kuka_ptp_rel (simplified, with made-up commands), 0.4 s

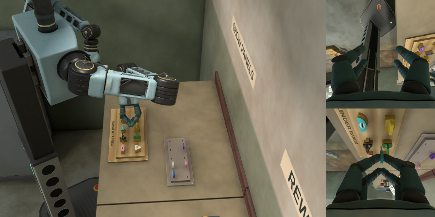R joints 75 31 -111 120 -102 97 -58, 260 -162 120, -22 -42 -88, 88 -47 1, 0, tips 19 -5 129, 19 10 130, -19 5 130, -19 -4 130. L joints 62 78 -97 136 -94 65 9, 230 189 134, -30 -31 -90, 72 -70 0, 64, tips 18 40 131, 19 -40 131, -19 -40 131, -19 40 131. Torso joints 851. Base. Camera -209 -1192 1255, 38 62 -68, 85 -53 -1

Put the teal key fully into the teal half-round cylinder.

R: PTP_REL {A1 -3.34, A2 -6.44, A3 -0.56, A4 -4.69, A5 -1.08, A6 -0.98, A7 2.67}
L: PTP_REL {A1 0.01, A2 -0.11, A3 0.01, A4 -0.01, A5 -0.03, A6 0.03, A7 0.12}
L: GRIP(64.7)
